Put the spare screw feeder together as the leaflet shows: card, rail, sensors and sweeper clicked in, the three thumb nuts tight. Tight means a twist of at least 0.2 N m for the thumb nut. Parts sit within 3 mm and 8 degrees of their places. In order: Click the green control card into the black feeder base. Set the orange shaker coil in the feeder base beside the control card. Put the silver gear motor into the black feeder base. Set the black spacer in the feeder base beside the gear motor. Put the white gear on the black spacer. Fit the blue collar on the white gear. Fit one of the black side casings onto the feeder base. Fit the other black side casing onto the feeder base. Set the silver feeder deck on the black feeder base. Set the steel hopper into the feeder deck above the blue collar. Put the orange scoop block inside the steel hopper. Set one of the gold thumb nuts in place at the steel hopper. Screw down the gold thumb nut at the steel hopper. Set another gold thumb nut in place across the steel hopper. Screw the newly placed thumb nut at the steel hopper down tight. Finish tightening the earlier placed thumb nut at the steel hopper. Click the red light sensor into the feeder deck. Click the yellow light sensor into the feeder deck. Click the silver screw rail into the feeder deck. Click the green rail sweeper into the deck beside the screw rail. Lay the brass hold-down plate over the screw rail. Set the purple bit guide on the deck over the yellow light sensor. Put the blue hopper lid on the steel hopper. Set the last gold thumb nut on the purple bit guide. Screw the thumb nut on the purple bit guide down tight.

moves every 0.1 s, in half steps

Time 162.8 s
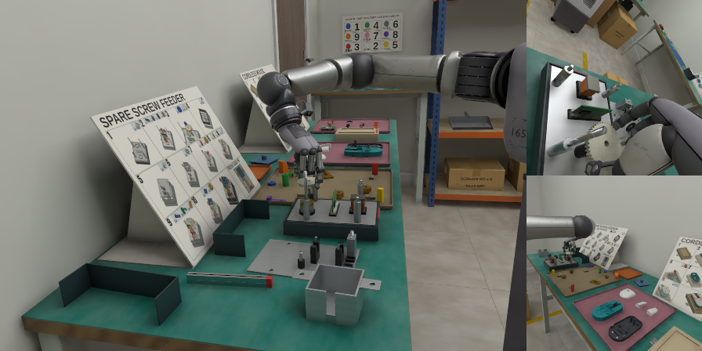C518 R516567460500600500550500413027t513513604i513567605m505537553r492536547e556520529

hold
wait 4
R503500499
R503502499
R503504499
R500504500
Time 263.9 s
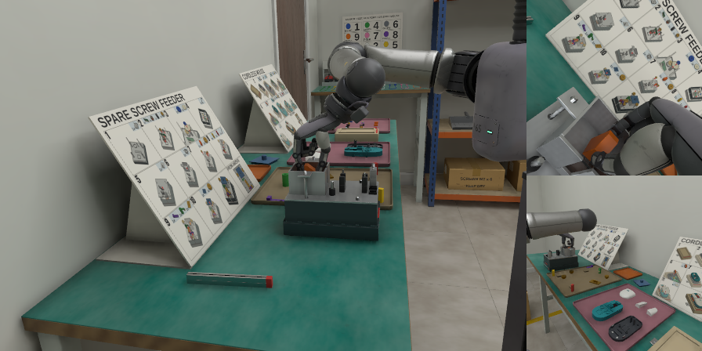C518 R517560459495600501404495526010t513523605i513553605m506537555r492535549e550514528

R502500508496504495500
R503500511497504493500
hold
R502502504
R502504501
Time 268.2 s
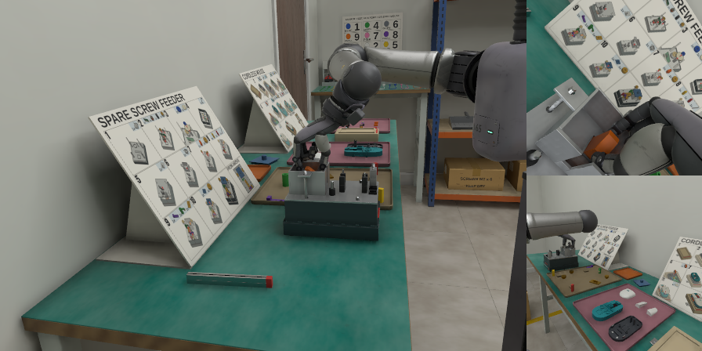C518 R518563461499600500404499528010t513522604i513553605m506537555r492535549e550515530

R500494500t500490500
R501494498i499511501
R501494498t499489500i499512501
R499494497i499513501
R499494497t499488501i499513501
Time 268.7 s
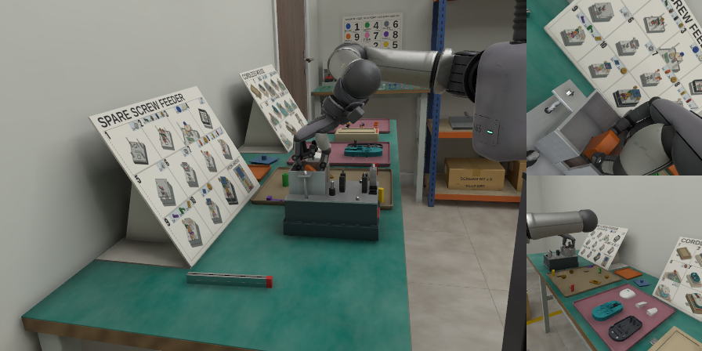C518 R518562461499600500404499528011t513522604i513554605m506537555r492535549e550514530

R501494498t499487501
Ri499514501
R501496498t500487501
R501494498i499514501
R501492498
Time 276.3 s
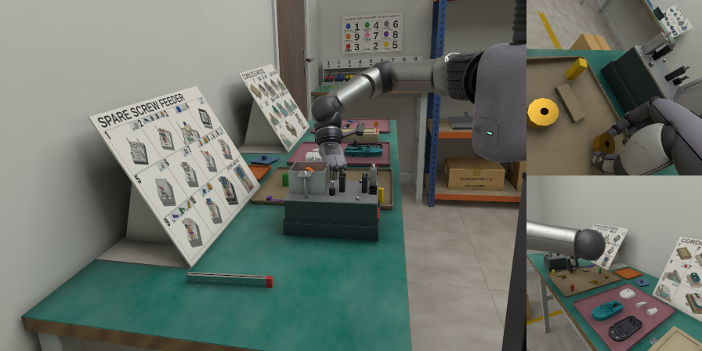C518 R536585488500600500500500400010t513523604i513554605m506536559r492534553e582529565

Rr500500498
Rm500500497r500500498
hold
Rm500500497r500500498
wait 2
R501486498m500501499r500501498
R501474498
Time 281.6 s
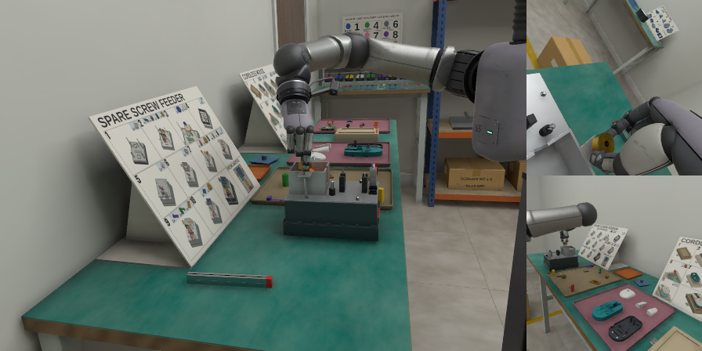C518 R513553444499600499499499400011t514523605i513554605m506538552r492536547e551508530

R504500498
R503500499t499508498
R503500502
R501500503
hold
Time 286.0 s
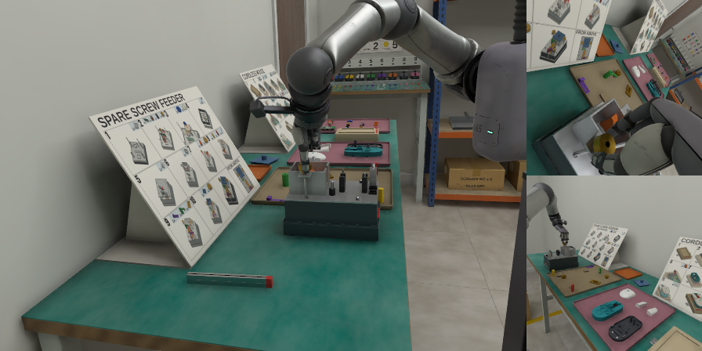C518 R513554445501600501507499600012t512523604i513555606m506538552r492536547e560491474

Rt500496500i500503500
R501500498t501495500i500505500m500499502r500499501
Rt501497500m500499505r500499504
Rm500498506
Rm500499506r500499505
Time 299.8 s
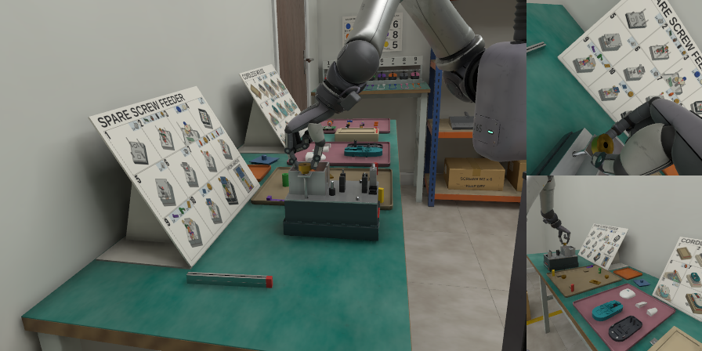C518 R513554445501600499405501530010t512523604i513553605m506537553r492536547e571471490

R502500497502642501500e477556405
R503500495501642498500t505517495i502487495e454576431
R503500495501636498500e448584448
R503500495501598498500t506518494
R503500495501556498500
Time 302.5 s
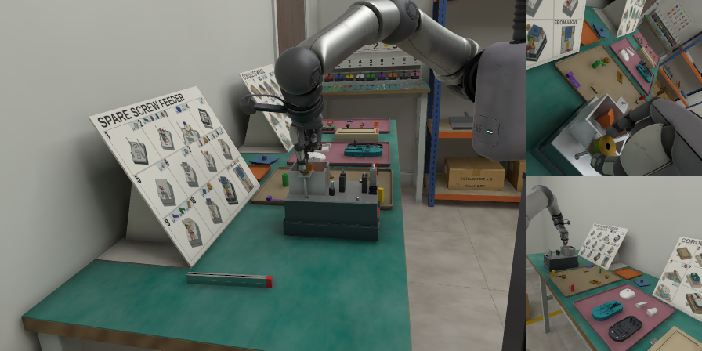C518 R513554445499600501526499596015t512520604i513558606m506537553r492536547e560493471

Rt501496500m500499505r500499504
Rt501498500m500498506
Rm500499506r500499505
Rm500500505r500499504
R501498498500498500500r500499504
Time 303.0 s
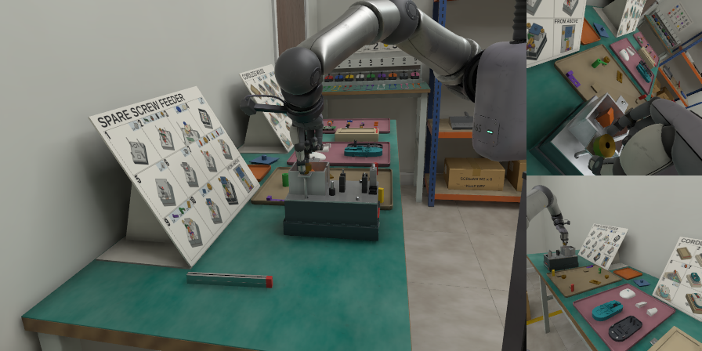C518 R513554445499600501526499596018t513518604i513561606m506536561r492534554e560493471

R501498498498492499500
R502498497497472498500
R503500499497432498500
R503498499498394499500e531430534
R503498499500368500500
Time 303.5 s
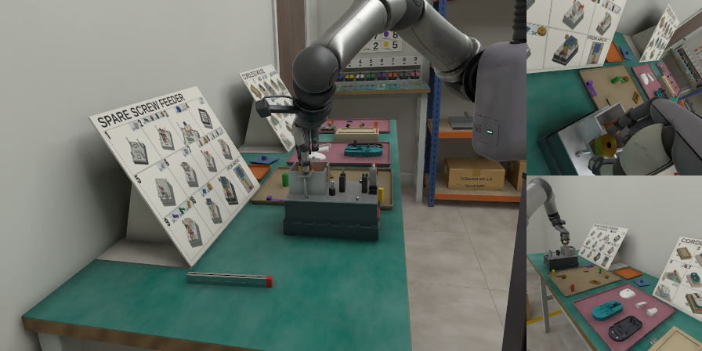C518 R513554444501600499487501599019t513518604i513561606m506536562r492534556e563487473

R503496499500358500500e534420566
R504496498500354500500
R504498498500354500500e520440595
R506498499500354500500
R506498499500354500500e502472617
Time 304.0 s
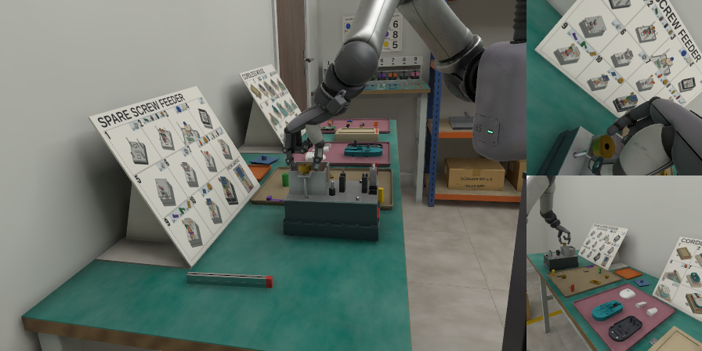C518 R513554444501600500409501542019t513518604i513561606m506536562r492534556e568473489

R506498499500354500500
R504500498500356500500e481514632
R504500498500362500500
R501500498497368501500
R501498498497374501500e453592624
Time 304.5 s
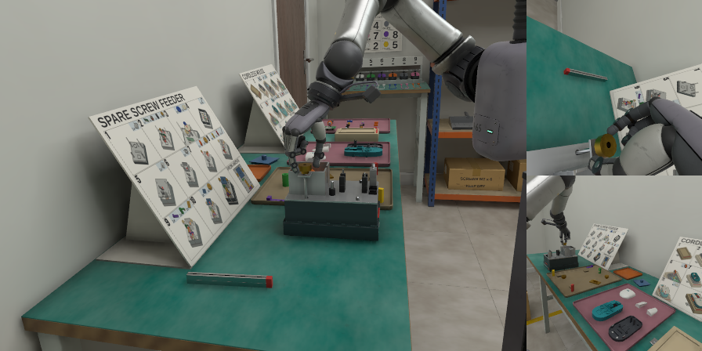C518 R514554444501600502415502447019t513518604i513561606m506536562r492534556e565476514

R497498501497380501500
R496498502499382502500
R496498502499380502500
R499500502497376501500e451622521
R500500500497368501500
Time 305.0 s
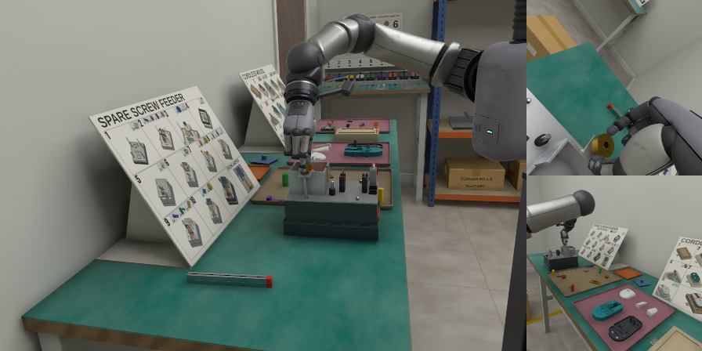C518 R513554444500600502473502404019t513518604i513561606m506536562r492534556e554499529

R500500500497370501500
R501498498496398500500
R505498496496436500500
R504498498498468499500
hold
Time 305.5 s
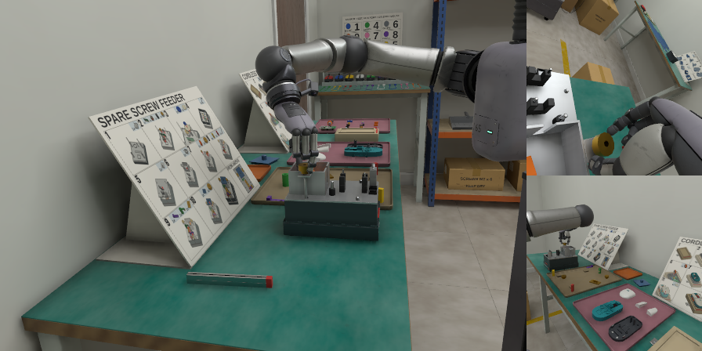C518 R513554444500600500536500407019t513518604i513561606m506536562r492534556e548510523

hold
hold
hold
Rt500504501i500494500
hold
Rt500504500i500494499
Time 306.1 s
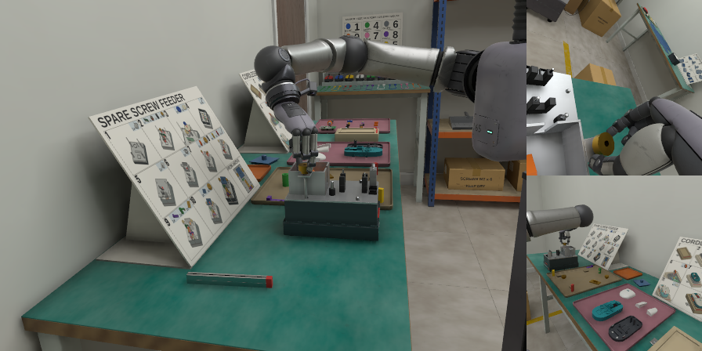C518 R513554444500600500538500407016t513519605i513558606m506536562r492534556e548510522

Rt500506500i500494500
Ri500499500
Rt500501500i500498500
Rt501507498i501492497r500500499
Rt501513496i502485495m500500498r500500497
R501498498500510500500t502517494i503482493m500500497
R501498498502546501500i502483494e513488532
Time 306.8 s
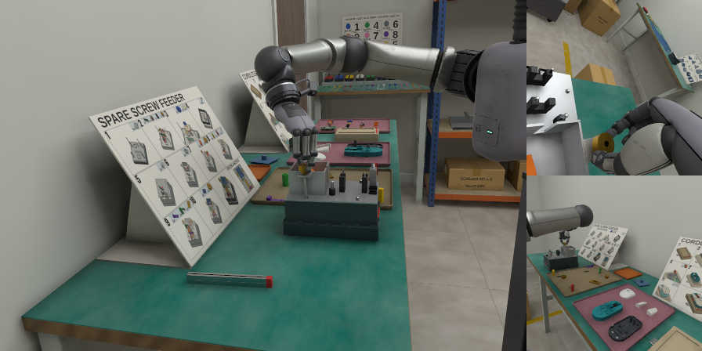C518 R513554444500600500537500407009t513524604i513554605m506536560r492534553e548510522

R501498498502586501500i502482494m500500497r500500498
R503498499501616503500m500500497r500500498
R503498499499628502500t501517495i503483494r500500498
R504498498497628501500m500500497r500500498
R504498498496622500500
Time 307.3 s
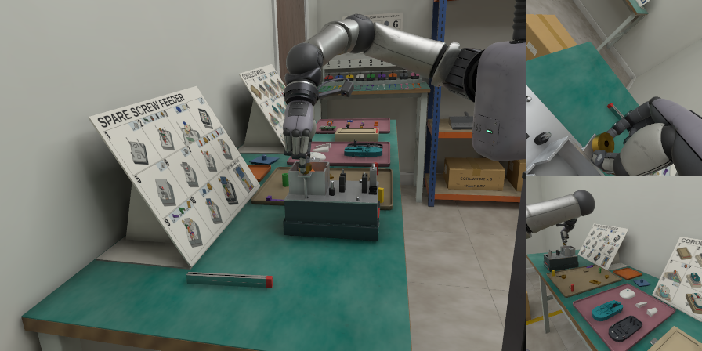C518 R513554444499600503465502406009t513524604i513554605m506536556r492534550e555496529

R504498498497620501500m500500498r500500498
R503498499497618501500e566376395
R501498498499622502500m500501498r500501498
R500498500499628502500e553428370
R500498500501634503500
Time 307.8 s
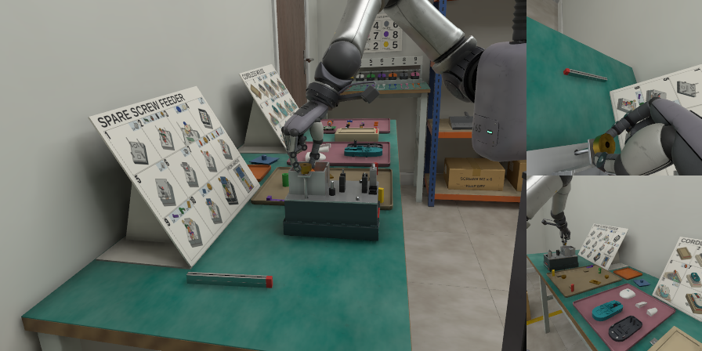C518 R513554444502600501407502463009t510524604i513554605m506537553r492534548e568472509

R500498500501636503500
R501498498501636503500t504517495r500501499e517500379
R501498498502636501500
R502498497502636501500e491536398
R502498497500636500500e478552411
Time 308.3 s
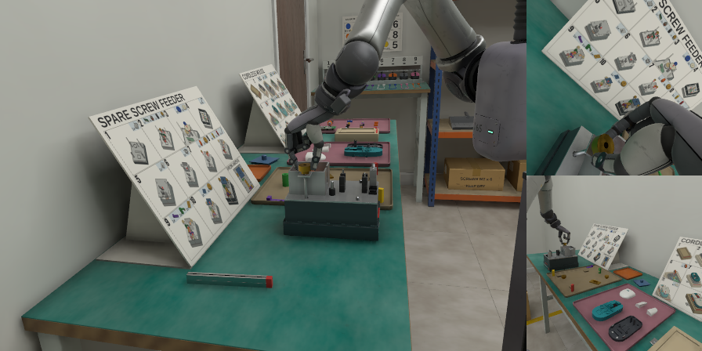C518 R513554445501600500415501553010t511523605i513553605m506537553r492536547e571472486

R503500495500636500500e459570434
R502500497500636500500e450580447
R502500497501636498500t505519494i502485495r500501500
R502500497501636498500
R503498495501614498500
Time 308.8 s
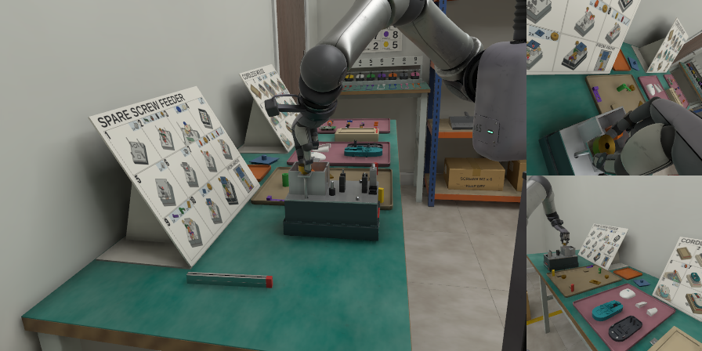C518 R513554445500600499494501600010t510523604i513554605m506537553r492536547e563486474

R502500497499572497500
R502500497499534497500t507517494i503483494
hold
hold
hold
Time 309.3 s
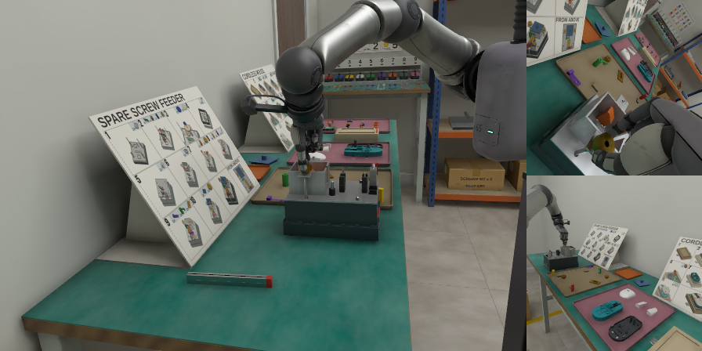C518 R514554444500600500526500597009t513524604i513555605m506537553r492536547e561493471

R500500500500500500500t503516495
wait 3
Rt503514496i503485495
Rt501506499i501494499
Rt500499500i500501500
Rt500498500i499502500
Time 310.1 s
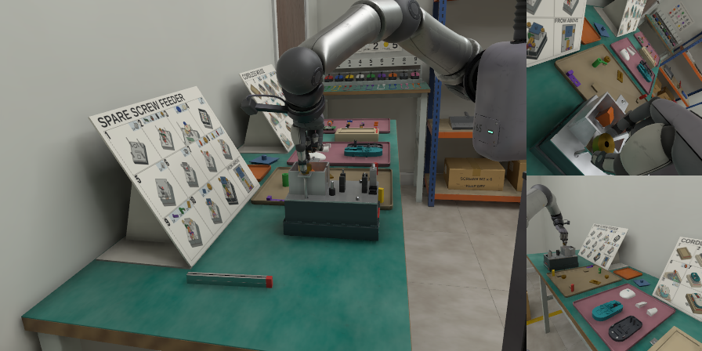C518 R513554444499600500526500597011t512523605i513555606m506537553r492536547e561492471

Rt501497500i500503500
Rt501496500i500504500
Rt500496500i500504500m500499504r500499503
Rm500500505r500498505
Rm500500505r500498506
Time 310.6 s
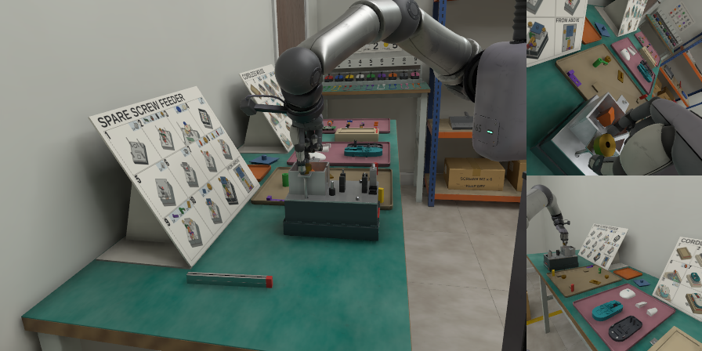C518 R513554444500600500526500597017t513519604i512560606m506537555r492536548e561492471

Rm500500505r500499505
Rm500500504r500499504
R503498499500496500500m499500504
R503498499500488500500
R501498498500454500500
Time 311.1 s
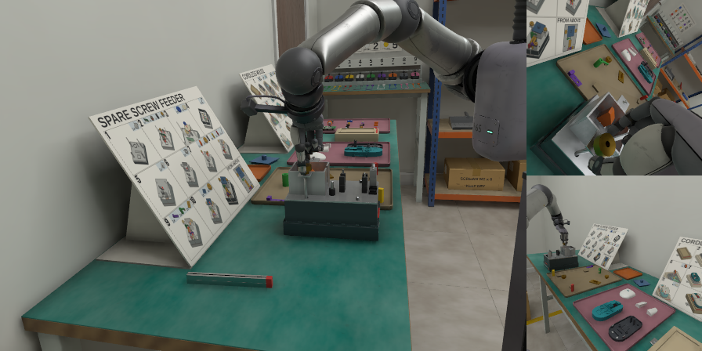C518 R513554444500600500525500597019t513518604i512561606m505537562r492534555e561492471

R501498498500416500500e522446526
R503498499500384500500e520432551
R503496499500366500500
R503496499500360500500e524430579
R504496498500358500500
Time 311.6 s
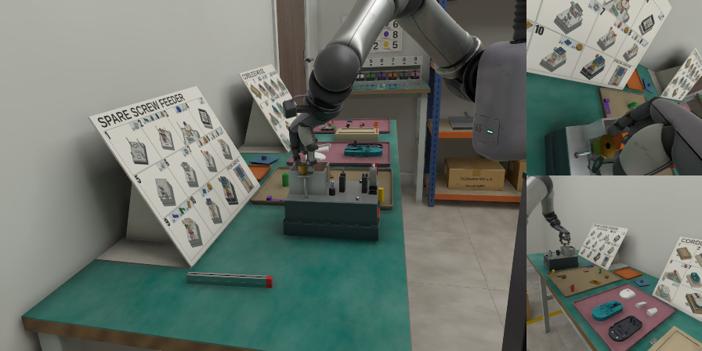C518 R513554445500600500452500588019t513518604i512561606m505537562r492533555e565480480

R505498496500358500500
R504498498500358500500
R504498498500358500500
R506498499500360500500e493494621
R506500499500360500500
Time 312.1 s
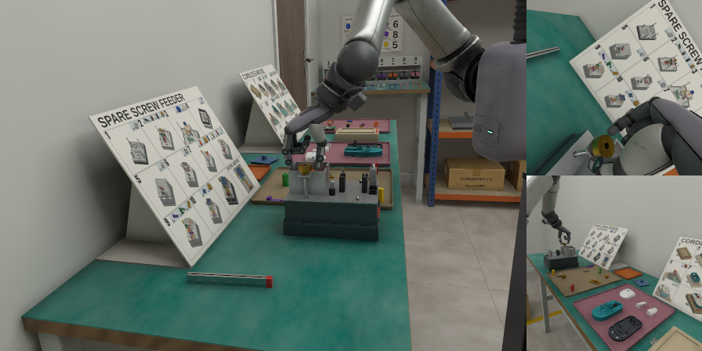C518 R513554444501600501400501507019t513518604i512561606m505537562r492533555e568472500

R504500498500360500500
R503500499499366502500e462566628
R500498500497374501500
R497498501497382501500
R496498502499384502500
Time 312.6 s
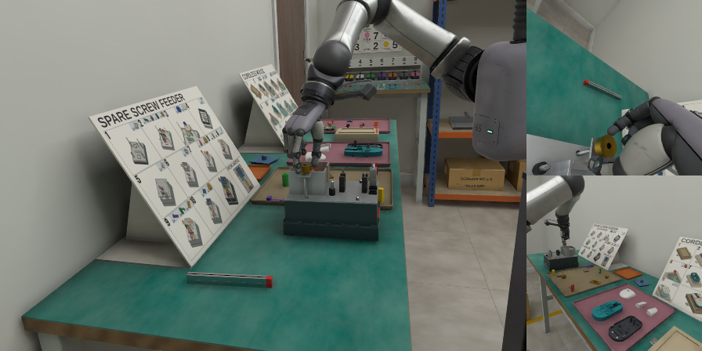C518 R514554444501600501428501431019t513518604i512561606m505537562r492533555e560485524

R496498502499382502500
R499498502499376502500e450622516
R500498500497372501500
R501500498496396500500
R502500497496430500500
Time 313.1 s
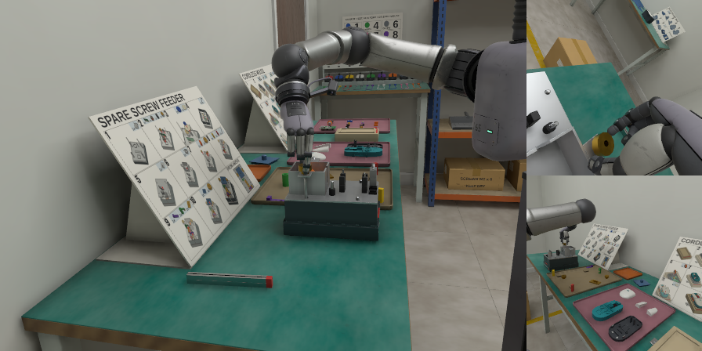C518 R513554445499600501510501400019t513518604i512561606m505537562r492533555e551506527

R504498498498464499500
R503498499500484500500
hold
hold
hold
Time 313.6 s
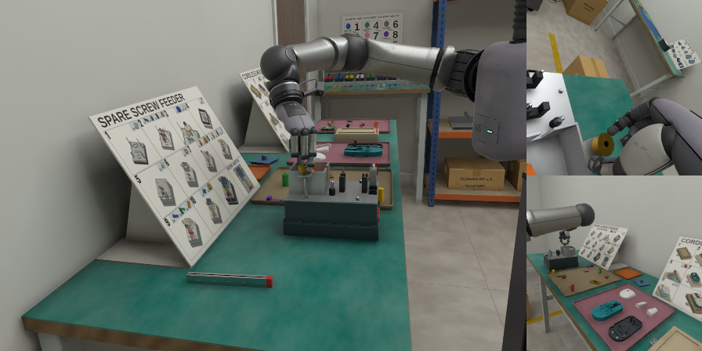C518 R513554444500600500526500403019t513518604i512561606m505537562r492533555e549509525

Rt500503500i500495500
Rt500505500i500494500
Rt500505500i500493500
Rt500504500i500493500
Rt500499500i500497499
Rt500506499i501492498m500500499
Rt501513496i502486495m500500497r500500498
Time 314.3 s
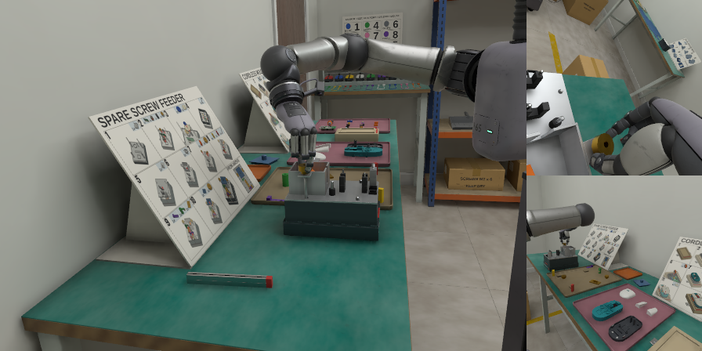C518 R513554444500600500526500403012t513522605i512555606m505537562r492533555e549509525

Rt502518495i503482494
R503498499500506500500m500500497r500500497
R503498499502542501500i503482494m500500497
R503498499502584501500t502511497i502487496r500500498e529452537
R503498499500612500500t502513496i502485495m500500497r500500498
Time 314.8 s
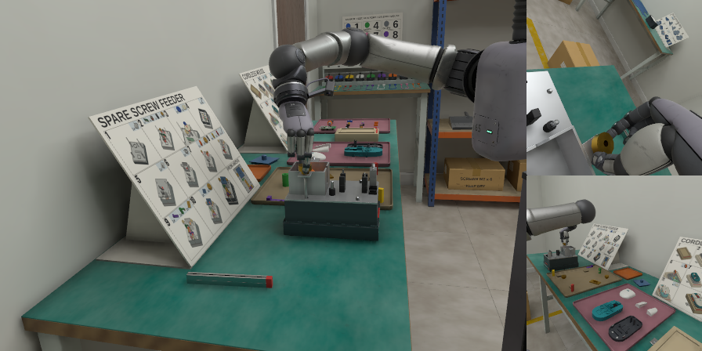C518 R513554444499600502499502400010t512523604i513554605m505537557r492534552e551506527

R506498499497622501500t503515496i503484495r500500498
R504498498497622501500t503517495i503482494m500500498r500500498
R507498497497620501500m500500498r500500498
R507498497497618501500m500500498r500501498
R504498498499622502500t505517495i503483494m500500498
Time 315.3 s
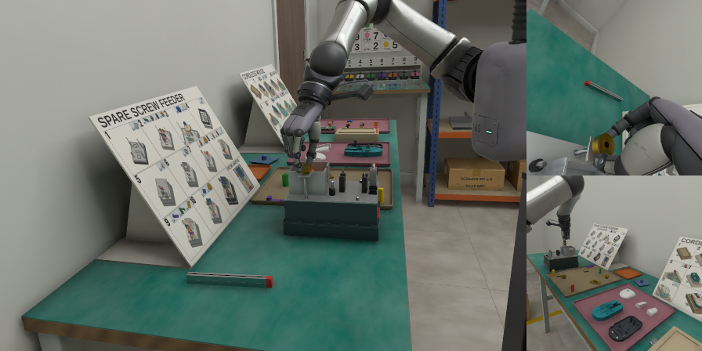C518 R513554444501600501431501428010t510523604i513554605m505537554r492534549e562482522

R503498499499628502500
R503498499501636503500e560434351
R501498498501642503500t508517495m500501499r500501499
R502498497501644503500
R502498497501646503500e512518375
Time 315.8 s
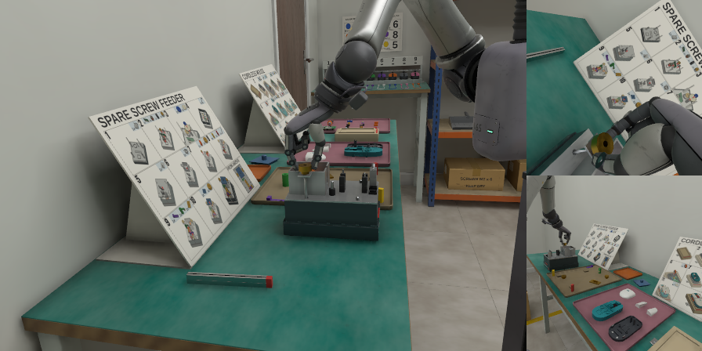C518 R513554445502600500403501522011t512523604i513554605m505538553r492535547e573468494

R502498494501646503500e493540391
R503498492502646501500e467562418
R503498492502646501500e443580440
R502500494502646501500e437590451
R500500496500648500500
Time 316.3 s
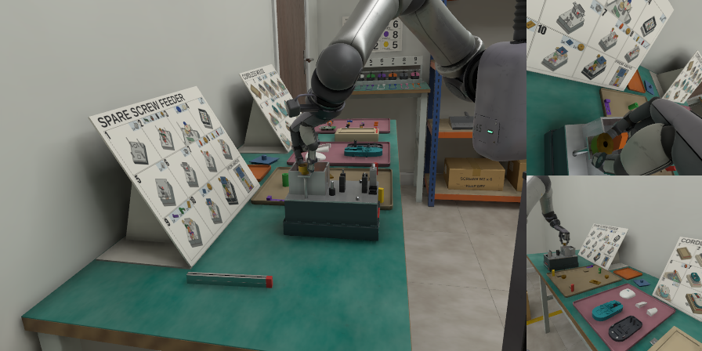C518 R514554445501600499468501595011t511523604i513554605m505538552r492535547e566480478

R499500494500644500500
R499500494501610498500
R498498496503564499500
hold
R498498499500510500500
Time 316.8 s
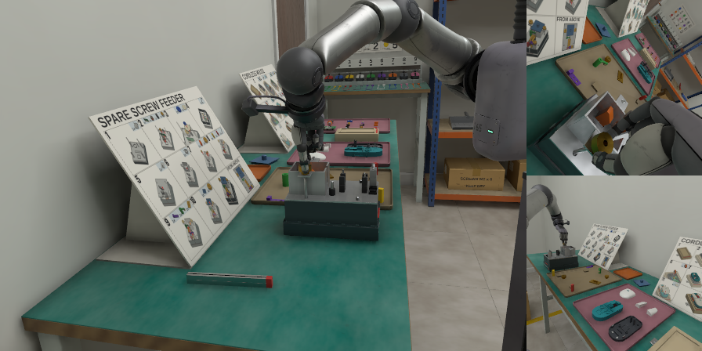C518 R514554444501600500525500597010t512524604i513554605m505538552r492535547e560492471

hold
hold
R497500498
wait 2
R500500500
hold
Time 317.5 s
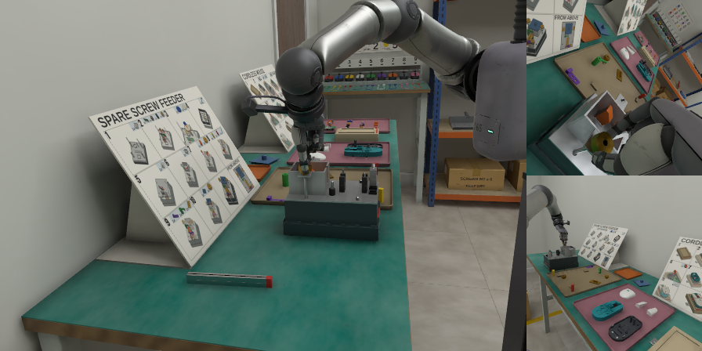C518 R514554444501600500526500597010t512524604i513554605m505538552r492535547e560493471

hold
hold
R500500500
hold
hold
